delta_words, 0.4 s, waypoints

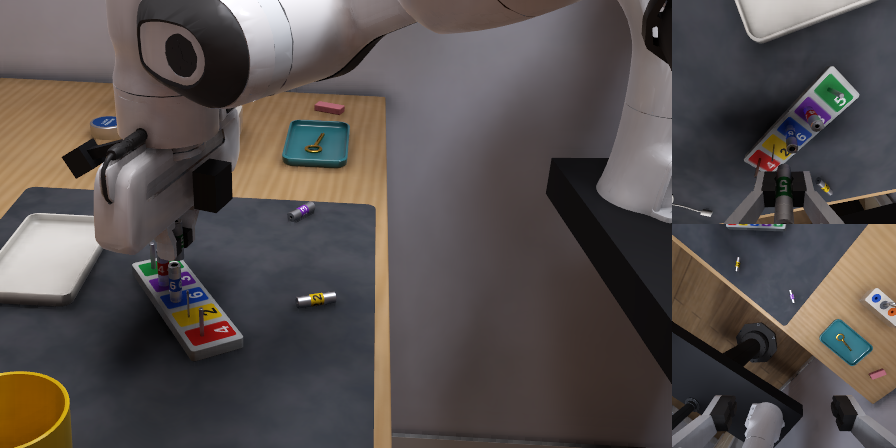R 59 179 1029, -4 98 -21, -58 15 80, 80. L -135 398 720, 1 100 0, 35 -1 94, 12. Camera 485, 2 46 89, 100 -4 0

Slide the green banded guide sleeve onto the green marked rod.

R right 0 L left 37 down 9 away 66 tipleft 1 close 12
